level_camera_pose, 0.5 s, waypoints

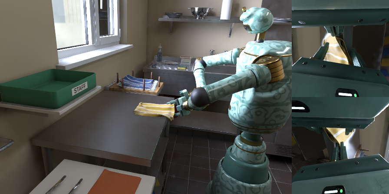R 191 513 1302, -90 44 6, -44 -90 4, 3. L 176 530 1254, -69 44 57, 34 90 -28, 70. Base. Camera 1413, 1 34 94, 100 -3 0
R548628575410544506456410504003 L544632564431544557534590472070 B500500500

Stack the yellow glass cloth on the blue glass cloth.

R548628575410544506456410504000 L542625560428544553536590474059
